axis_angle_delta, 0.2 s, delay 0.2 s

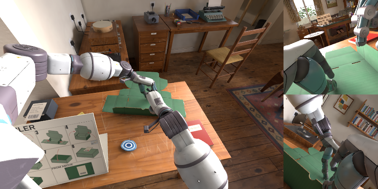R 578 202 883, 37 34 -86, 64 58 50, 23, tips 22 30 152, 22 91 155, 9 54 92. L 687 242 806, -15 -44 -89, -48 82 -32, 0, tips 22 -46 152, 24 -71 155, 8 -55 93. Base. Head 29 49. Camera 181 37 1440, 58 32 -75, 48 -88 0

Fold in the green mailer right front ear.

right position: -1.6 -3.4 0.9; rotation: 0.09 0.00 1.00 14.7; gripper: 2.7; thumb: 0.0 -0.5 0.1; index: 0.0 0.0 0.0; middle: 0.0 0.1 0.0
left position: -0.5 -0.1 -1.7; rotation: -0.28 0.95 -0.14 0.7; gripper: 2.3; thumb: -0.1 2.6 0.4; index: 0.0 0.0 0.0; middle: 0.0 0.0 0.0
base: 0.0 0.0 0.0
head: -0.2 -0.1
